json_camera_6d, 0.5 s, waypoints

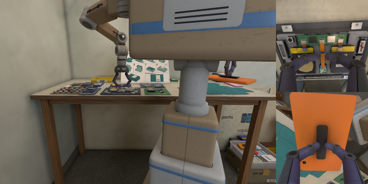R 488 -97 752, -1 97 25, -80 15 -58, 10, tips 0 -13 144, 0 14 145. L -107 -32 939, -1 97 25, 100 1 1, 13, tips 0 15 130, 0 -15 130. Base. Camera 1029, 1 -97 -25
{"right": {"position": [0.488, -0.097, 0.752], "rotation": [0.601, 0.205, -0.773, -0.799, 0.146, -0.583], "gripper": 0.010, "thumb": [0.000, -0.013, 0.144], "index": [0.000, 0.014, 0.145]}, "left": {"position": [-0.107, -0.032, 0.939], "rotation": [-0.005, -0.248, 0.969, 1.000, 0.009, 0.007], "gripper": 0.013, "thumb": [0.000, 0.015, 0.130], "index": [0.000, -0.015, 0.130]}, "base": [0.000, 0.000, 0.000]}

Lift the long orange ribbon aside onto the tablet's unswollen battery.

{"right": {"position": [0.488, -0.097, 0.752], "rotation": [0.601, 0.205, -0.772, -0.799, 0.147, -0.583], "gripper": 0.000, "thumb": [0.000, 0.023, 0.119], "index": [0.000, -0.035, 0.103]}, "left": {"position": [-0.106, -0.026, 0.940], "rotation": [-0.005, -0.248, 0.969, 1.000, 0.007, 0.007], "gripper": 0.013, "thumb": [0.000, 0.015, 0.129], "index": [0.000, -0.015, 0.130]}, "base": [0.000, 0.000, 0.000]}
